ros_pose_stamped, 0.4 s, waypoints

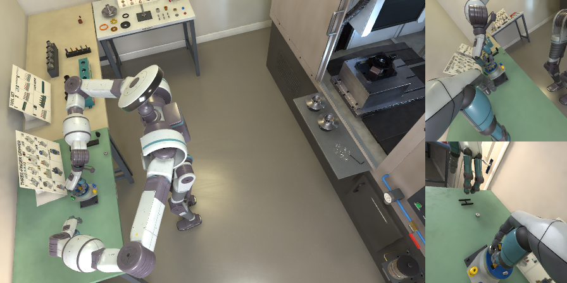R 537 58 158, -1 1 -100, 86 51 0, 7, tips 15 38 153, 27 75 155, 9 56 88. L 543 328 194, 1 0 -100, -7 100 0, 108, tips 21 6 153, 30 -122 155, 6 -122 155. Base. Camera -76 993 1805, -11 -52 -84, -96 28 -5
right_pose: {position: {x: 0.5368, y: 0.0580, z: 0.1575}, orientation: {x: -0.494, y: -0.870, z: -0.001, w: 0.006}}
right_gripper: {position: 0.0071}
right_thumb: {thumb_x: 0.0153, thumb_y: 0.0378, thumb_z: 0.1535}
right_index: {index_x: 0.0274, index_y: 0.0750, index_z: 0.1552}
right_middle: {middle_x: 0.0085, middle_y: 0.0556, middle_z: 0.0878}
left_pose: {position: {x: 0.5433, y: 0.3278, z: 0.1938}, orientation: {x: -0.034, y: 0.999, z: -0.001, w: 0.004}}
left_gripper: {position: 0.1080}
left_thumb: {thumb_x: 0.0215, thumb_y: 0.0062, thumb_z: 0.1532}
left_index: {index_x: 0.0301, index_y: -0.1222, index_z: 0.1546}
left_middle: {middle_x: 0.0058, middle_y: -0.1222, middle_z: 0.1546}
base: {forward: 0.0000, left: 0.0000, turn_left: 0.000}

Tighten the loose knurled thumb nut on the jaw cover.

right_pose: {position: {x: 0.5361, y: 0.0583, z: 0.1580}, orientation: {x: -0.494, y: -0.870, z: -0.001, w: 0.006}}
right_gripper: {position: 0.0141}
right_thumb: {thumb_x: 0.0209, thumb_y: 0.0324, thumb_z: 0.1537}
right_index: {index_x: 0.0238, index_y: 0.0803, index_z: 0.1552}
right_middle: {middle_x: 0.0085, middle_y: 0.0556, middle_z: 0.0870}
left_pose: {position: {x: 0.5429, y: 0.3278, z: 0.1938}, orientation: {x: -0.034, y: 0.999, z: -0.001, w: 0.004}}
left_gripper: {position: 0.1076}
left_thumb: {thumb_x: 0.0216, thumb_y: 0.0061, thumb_z: 0.1533}
left_index: {index_x: 0.0301, index_y: -0.1221, index_z: 0.1546}
left_middle: {middle_x: 0.0058, middle_y: -0.1225, middle_z: 0.1546}
base: {forward: 0.0000, left: 0.0001, turn_left: 0.000}
